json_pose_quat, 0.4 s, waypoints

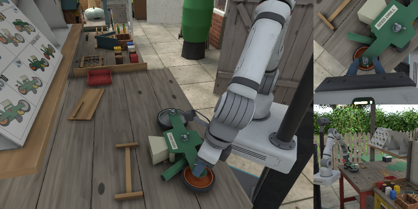R 137 465 81, 22 0 -97, 1 -100 0, 42. Base. Camera 51 865 568, 41 -71 -57, -87 -50 0
{"arm": {"position": [0.137, 0.465, 0.081], "rotation": [0.001, -0.994, -0.005, -0.113], "gripper": 0.042}, "base": [0.000, 0.000, 0.000]}

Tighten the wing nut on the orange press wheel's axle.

{"arm": {"position": [0.137, 0.466, 0.081], "rotation": [0.002, -0.998, -0.062, -0.024]}}
